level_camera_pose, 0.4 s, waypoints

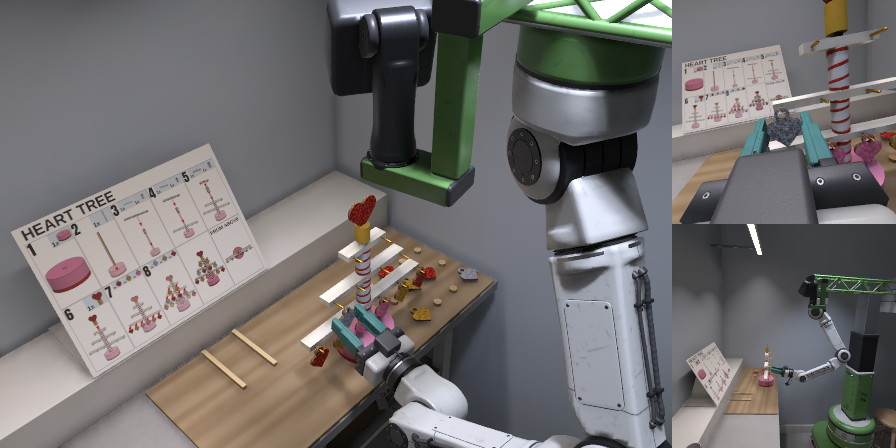R -10 784 801, -63 -18 76, 77 0 64, 43. Base. Camera 962, -3 58 81, 100 4 0
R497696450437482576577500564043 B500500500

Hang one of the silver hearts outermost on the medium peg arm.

R494696453437483576577500564037
